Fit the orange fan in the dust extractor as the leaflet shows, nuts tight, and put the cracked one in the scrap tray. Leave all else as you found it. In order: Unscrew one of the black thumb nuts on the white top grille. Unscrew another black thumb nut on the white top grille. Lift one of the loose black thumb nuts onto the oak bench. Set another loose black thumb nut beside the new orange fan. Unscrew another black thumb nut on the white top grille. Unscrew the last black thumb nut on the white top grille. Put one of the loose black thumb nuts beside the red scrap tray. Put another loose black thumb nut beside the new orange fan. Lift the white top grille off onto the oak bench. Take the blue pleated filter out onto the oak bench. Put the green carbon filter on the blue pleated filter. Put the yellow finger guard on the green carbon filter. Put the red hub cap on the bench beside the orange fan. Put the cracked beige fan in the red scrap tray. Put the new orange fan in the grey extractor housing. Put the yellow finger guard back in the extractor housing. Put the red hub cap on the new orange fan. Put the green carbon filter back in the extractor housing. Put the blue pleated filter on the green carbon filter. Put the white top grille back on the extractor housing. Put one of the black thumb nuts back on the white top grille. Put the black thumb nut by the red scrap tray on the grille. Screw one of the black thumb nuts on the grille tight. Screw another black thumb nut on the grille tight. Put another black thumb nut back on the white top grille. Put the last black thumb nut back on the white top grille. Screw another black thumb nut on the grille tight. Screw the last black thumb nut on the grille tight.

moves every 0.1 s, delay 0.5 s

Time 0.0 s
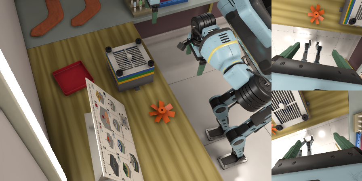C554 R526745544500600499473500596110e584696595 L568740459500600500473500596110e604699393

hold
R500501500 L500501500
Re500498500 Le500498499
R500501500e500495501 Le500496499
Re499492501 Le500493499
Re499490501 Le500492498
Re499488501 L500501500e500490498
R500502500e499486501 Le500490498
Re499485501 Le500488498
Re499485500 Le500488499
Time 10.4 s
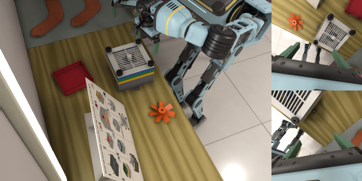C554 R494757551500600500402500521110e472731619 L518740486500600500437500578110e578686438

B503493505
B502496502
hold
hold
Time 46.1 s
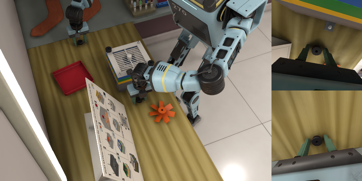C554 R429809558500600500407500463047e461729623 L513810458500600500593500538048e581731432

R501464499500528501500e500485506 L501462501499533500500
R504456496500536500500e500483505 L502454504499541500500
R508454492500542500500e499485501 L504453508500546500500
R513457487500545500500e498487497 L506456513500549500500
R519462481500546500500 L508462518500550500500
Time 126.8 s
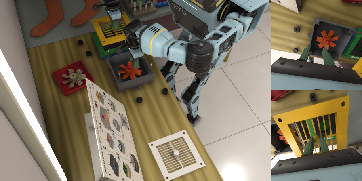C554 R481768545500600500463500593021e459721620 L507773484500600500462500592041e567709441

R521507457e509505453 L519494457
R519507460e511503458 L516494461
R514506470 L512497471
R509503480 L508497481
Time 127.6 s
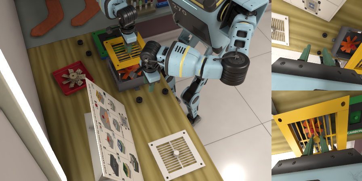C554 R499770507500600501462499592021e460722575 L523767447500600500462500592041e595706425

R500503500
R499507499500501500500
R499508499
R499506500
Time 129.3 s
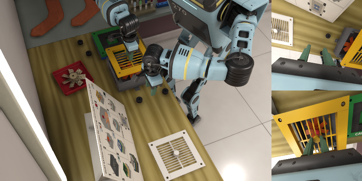C554 R500778503500600500463500593021e462727570 L525767444500600500462500592041e599706424

R500509500
R500505500500500500519
hold
hold
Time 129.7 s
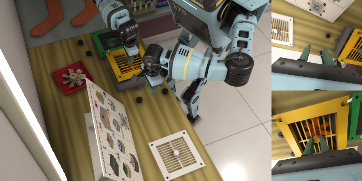C554 R500786503500600500463500593021e463731570 L525767444500600500462500592041e599706424

hold
hold
hold
R500492500e498492499
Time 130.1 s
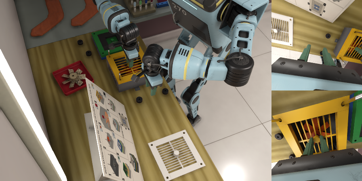C554 R500791503500600500463500593031e463734570 L525767444500600500462500592041e599706424

R500482501
R499471503
R497466506500500500488
R493471514
R488482523
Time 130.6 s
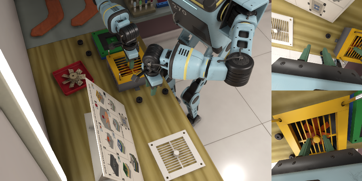C554 R500791503500600500463500593040e463734570 L525767444500600500462500592041e599706424

R484497533
R481509539
R480516542e493503549
R480518543
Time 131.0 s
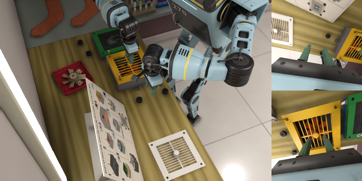C554 R499778505500600500463500593032e461726573 L525767444500600500462500592041e599707424

R480519543
R480520543
R479518542
R480518542
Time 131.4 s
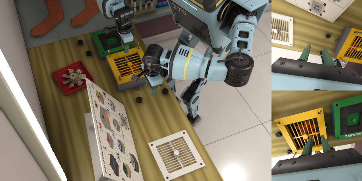C554 R492778520500600500463500593028e457727591 L525767444500600500462500592041e599707424

R481517540
R483516536
R487512528
R491508519
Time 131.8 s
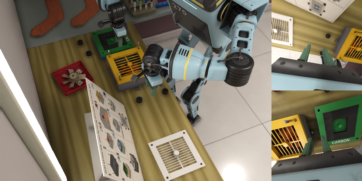C554 R485785536500600500463500593028e458728608 L525767444500600500462500592041e599706424

R495504508
R499501502
R500500500
hold
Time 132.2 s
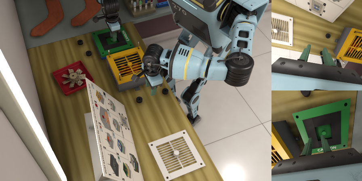C554 R477793553500600500463500593028e462728628 L525767444500600500462500592041e599706424

hold
R501508500
R501516501e499502497
R501519501
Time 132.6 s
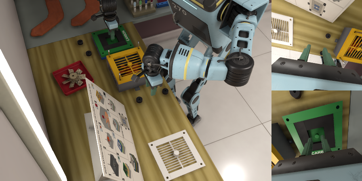C554 R474795558500600500463500593028e464728633 L525767443500600500462500592041e599706424

R501516500
R501511500
R500506500
hold
hold
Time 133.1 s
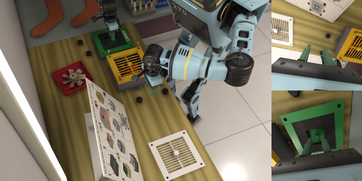C554 R474798558500600500463500593028e464728633 L525767444500600500462500592041e598707424

R500500500500500500471
hold
hold
hold
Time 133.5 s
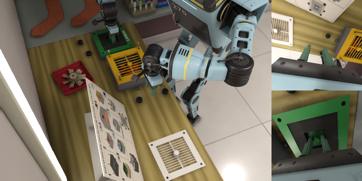C554 R475803558500600500463500593028e464730632 L525766444500600500462500592041e599707424

hold
hold
R500491500
R500481500
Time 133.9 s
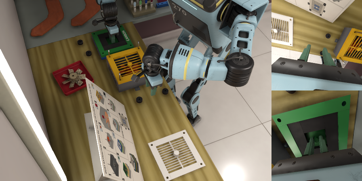C554 R475803558500600500463500593016e464730632 L525767444500600500462500592041e599707424

R501467498
R502457496
R503451491
R506451485
R510455478e489486474
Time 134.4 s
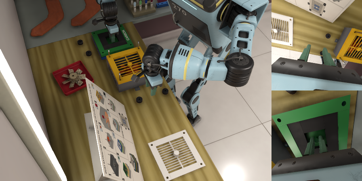C554 R474800558500600500463500593015e464729633 L525767444500600500462500592041e599707424

R514461471e487486465
R517468464e487489455
R519476459e489492448
R521484455e492494445
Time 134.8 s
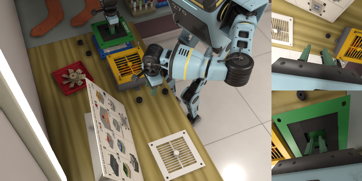C554 R476780555500600500463500593015e462723630 L525767444500600500462500592041e599707424

R522490453e496496444
R523494453e501497443
R522496453e505498445
R522496454e508497448
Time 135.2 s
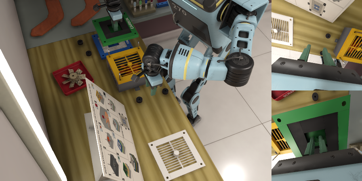C554 R482767542500600500463500593015e458719618 L525766444500600500462500592041e598707424

R521500456500499500500e511499451
R517509465e510504464
R512517476
R506520488499500500500
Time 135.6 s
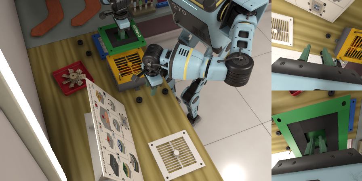C554 R492763520500600500463500593015e457717587 L525766444500600500462500592041e598706424

R502518496
R500511500
hold
hold
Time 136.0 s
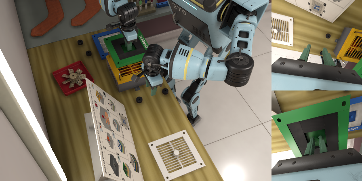C554 R499765505500600501462499592015e461717572 L525766443500600500462500592041e599706424

R499502499
R499506499500501500500
R500507499
R500506500
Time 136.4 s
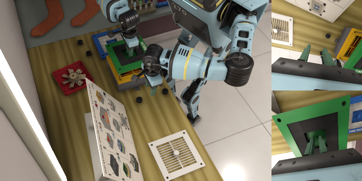C554 R500771503500600500462500593015e462721569 L525767444500600500462500592041e599706424

R500506500
R500506501
hold
R500500500
hold
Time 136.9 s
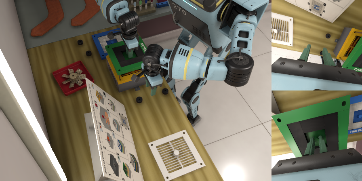C554 R500773503500600500463500593015e462723569 L525767444500600500462500592041e599706424

hold
R500506500
R500512500
R500517500
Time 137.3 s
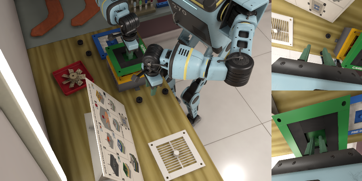C554 R500776503500600500463500593015e462724570 L525767444500600500462500592041e599706424

R500517500
R500517501
R500514501
R500508500
R500504499500500500514
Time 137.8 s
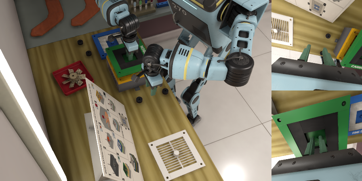C554 R500779503500600500463500593015e462725570 L525767444500600500462500592041e599706424

hold
hold
hold
hold
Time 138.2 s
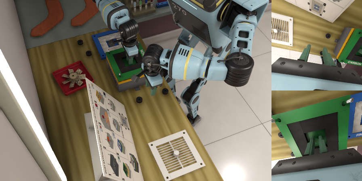C554 R500786503500600500463500593015e463730570 L525767444500600500462500592041e599706424

hold
R500491500e498492500 L503504493500500500503
R500481501e497487501 L507508485
R498471504e496484504 L513515476
R495469509e495483509 L517519469
R490478520 L520523463
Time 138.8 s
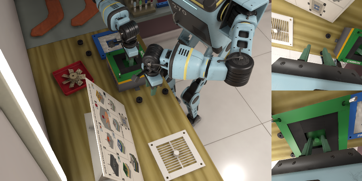C554 R500787503500600500463500593029e463730570 L525767444500600500462500592041e599706424

R485491531 L521523461
R480503541 L521524461
R478509546 L521524461
R477511548 L521524461e517509498
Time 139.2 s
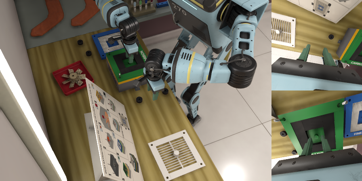C554 R499778504500600500463500593029e461724572 L529771436500600500462500592044e605710422

R477511548e498500558 L521524460e514507499
R477511549e503498559 L521523460e512508500
R477511548e508498559 L520523461e509509500
R478517546 L520524463500499500500e506510500
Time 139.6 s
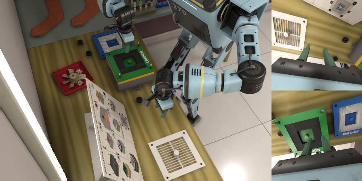C554 R494774516500600500463500593029e458723584 L536780421500600500462500592044e612714421

R479522543 L518521466
R483530533 L514515474
R489536522 L509509483
R495533512 L504505491
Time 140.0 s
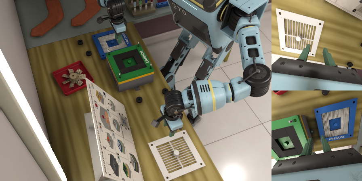C554 R483780539500600500463500593029e458724615 L547791402500600500462500592044e619719420

R498523504500500500500
R500512500
hold
hold
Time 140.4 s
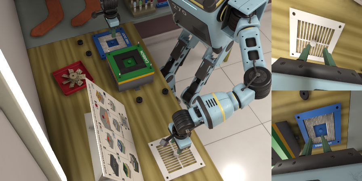C554 R475791556500600500463500593029e463726632 L554799389500600501461499592044e620722420

hold
hold
R500508500 L498507500
R501516500 L497514499
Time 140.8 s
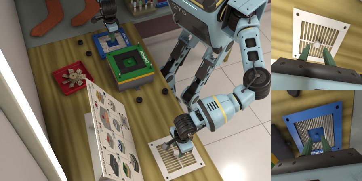C554 R474799558500600500463500593029e464729632 L554800388500600500461500592044e620723420

R501519501e500505497 L497518499
R501516501e500503497 L498515499
R500511500e500503498 L500510500
R500506500e499500499 L501505500
hold
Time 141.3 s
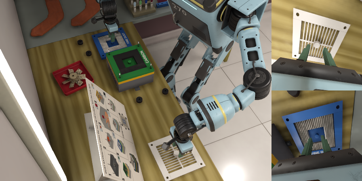C554 R474801558500600500463500593029e464730632 L554802388500600500461500592044e619724420

hold
hold
R500500500500500500471 L500500500500500500460
L500500500500500500460
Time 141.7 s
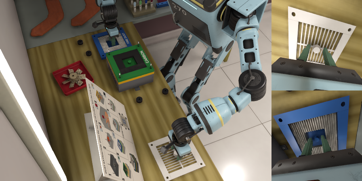C554 R474807558500600500463500593029e464731631 L553807388500600500461500592044e617726421

L500500500500500500460
hold
hold
hold
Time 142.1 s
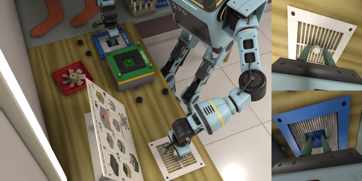C554 R474808558500600500463500593029e464731630 L554808388500600500461500592044e617726421

hold
hold
R500491500
R500480500
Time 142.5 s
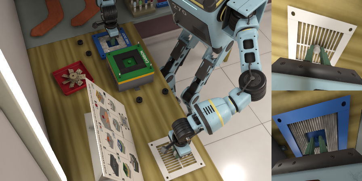C554 R474808558500600500463500593015e464731630 L554808388500600500461500592022e617726421

R500465498
R501454497
R504449492
R507449486
R510453477
R513458470e487486465
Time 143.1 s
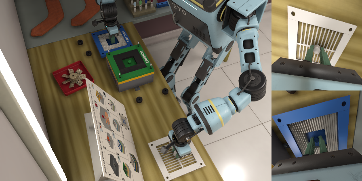C554 R474802558500600500463500593015e464729631 L553808388500600500461500592022e617726421

R517467463e487488453
R521476457e489491446
R523487453e493495441
R523494451
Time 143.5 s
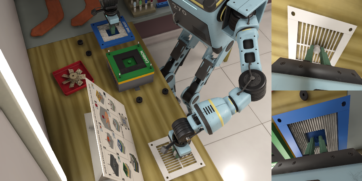C554 R477781553500600500463500593015e462723630 L553808388500600500461500592022e617726421

R523501452
R523505452
R523508454
R521508458e512502452
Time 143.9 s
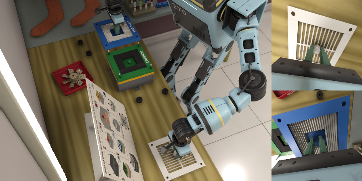C554 R486767534500600500463500593015e456718605 L553808388500600500461500592022e617726421

R516506468499499500500
R510503478
R504502490
R501501497
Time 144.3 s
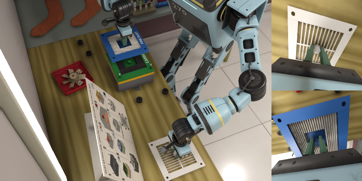C554 R494769516500600501463500593015e457719586 L553808388500600500461500592022e617726421

hold
hold
R499503500
R498506500500501500500
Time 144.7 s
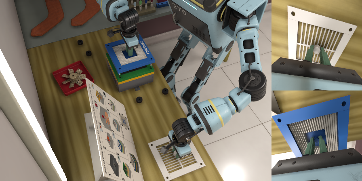C554 R500771503500600500462500592015e462720570 L554808388500600500461500592022e617726421

R499507500
R500506500
R500507500
R500507500
R500508500
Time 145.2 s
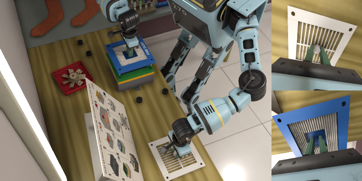C554 R500772503500600500462500592015e462721570 L554808388500600500461500592022e617726421

R500510500
R500512500
R501513501
R501509500
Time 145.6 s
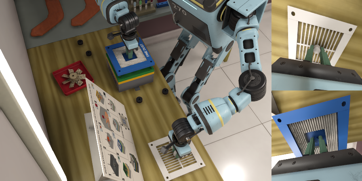C554 R500776503500600500463500593015e462723570 L554808388500600500461500592022e617726421

R500505500500500500514
hold
hold
hold
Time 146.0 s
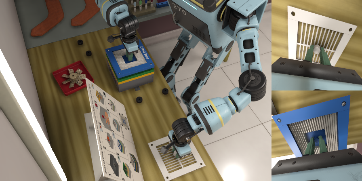C554 R500780503500600500463500593015e462726570 L554808388500600500461500592022e617726421

hold
hold
R500491500 L500491500
R499481500 L499479500
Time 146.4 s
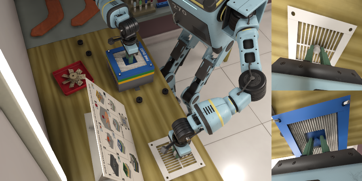C554 R500782503500600500463500593029e462727570 L554808388500600500461500592022e617726421

R496470503e497481503 L498463502
R491467507 L498453506
R481472514 L495448512e509478499
R471483522 L491450519e505476500
R462492528 L486457528
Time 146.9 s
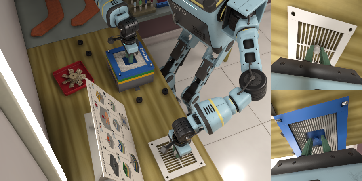C554 R500778503500600500463500593029e462725570 L553804388500600500461500592022e618725420

R458497531 L482464536
R457501532501500500500 L479474543
R456500532 L478481547
R456500532 L477490549e482493501
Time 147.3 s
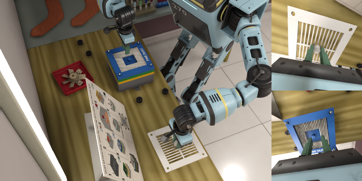C554 R492767509500600500463500593029e459718578 L551783393500600500461500592022e622716420

R457499532e501496539 L476496550e478493501
R459499531 L476499550e474495503
R462499528 L476499550
R471501521 L477501550
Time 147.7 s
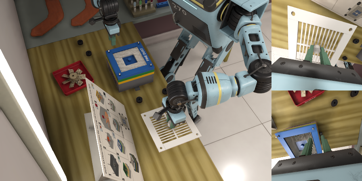C554 R474766522500600500463500593029e456718597 L543771410500600500461500592022e619711420

R481500514 L477501550
R490499506 L476500549e466497509
R497500502 L476500549e463496512
R500500500 L476500550e461496515
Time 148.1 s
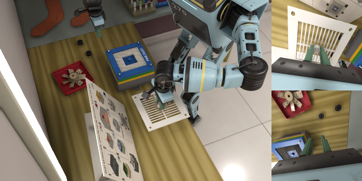C554 R458766534500600500463500593029e457717609 L534770429500600500461500592022e611709421

L476499550
L477500550
L477500550
L476500550e461499526
